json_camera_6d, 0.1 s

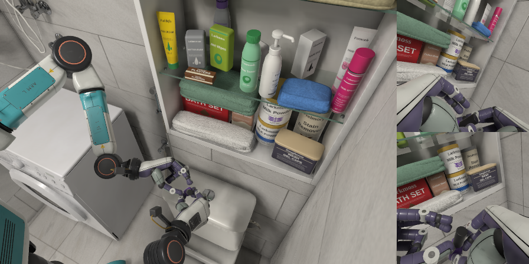R -27 187 787, -24 -23 94, 94 -30 16, 15, tips 14 32 122, 22 65 123, 5 58 122, -8 29 64, -17 31 56. L -43 156 757, 71 70 -5, -68 67 -31, 25, tips 15 -28 122, 23 -68 123, 6 -67 123, -9 -31 78, -18 -32 70. Camera 1755, -6 -62 -78
{"right": {"position": [-0.027, 0.187, 0.787], "rotation": [-0.242, -0.926, -0.291, 0.940, -0.298, 0.164], "gripper": 0.015, "thumb": [0.014, 0.032, 0.122], "index": [0.022, 0.065, 0.123], "middle": [0.005, 0.058, 0.122], "ring": [-0.008, 0.029, 0.064], "little": [-0.017, 0.031, 0.056]}, "left": {"position": [-0.043, 0.156, 0.757], "rotation": [0.182, -0.253, -0.950, -0.677, 0.669, -0.308], "gripper": 0.025, "thumb": [0.015, -0.028, 0.122], "index": [0.023, -0.068, 0.123], "middle": [0.006, -0.067, 0.123], "ring": [-0.009, -0.031, 0.078], "little": [-0.018, -0.032, 0.070]}}

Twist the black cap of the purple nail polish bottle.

{"right": {"position": [-0.027, 0.187, 0.787], "rotation": [-0.242, -0.926, -0.291, 0.940, -0.298, 0.164], "gripper": 0.000, "thumb": [0.022, 0.058, 0.110], "index": [0.020, 0.042, 0.116], "middle": [0.006, 0.059, 0.122], "ring": [-0.009, 0.029, 0.063], "little": [-0.016, 0.031, 0.058]}, "left": {"position": [-0.041, 0.160, 0.757], "rotation": [0.200, -0.208, -0.957, -0.687, 0.667, -0.288], "gripper": 0.025, "thumb": [0.015, -0.028, 0.122], "index": [0.023, -0.068, 0.123], "middle": [0.006, -0.068, 0.123], "ring": [-0.009, -0.031, 0.077], "little": [-0.018, -0.032, 0.071]}}
